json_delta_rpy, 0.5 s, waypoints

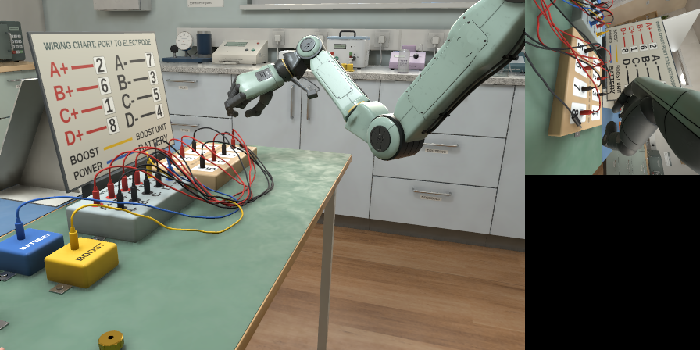R 709 -296 852, 55 -31 -77, 61 78 13, 11, tips 22 35 129, 24 77 131, 7 52 89, -14 49 80. Base. Camera 235 881 1084, 31 -90 -30, -94 -33 1

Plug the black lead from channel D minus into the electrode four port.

{"arm": {"position": {"x": -5.3, "y": -1.5, "z": -64.4}, "rotation": {"roll": -8.1, "pitch": -1.5, "yaw": 8.8}, "grip": 0.08, "thumb": {"thumb_x": 1.0, "thumb_y": 1.0, "thumb_z": 0.0}, "index": {"index_x": -0.2, "index_y": 0.3, "index_z": -0.2}, "middle": {"middle_x": -0.1, "middle_y": 0.1, "middle_z": 0.2}, "ring": {"ring_x": 0.1, "ring_y": -0.3, "ring_z": -0.3}}}
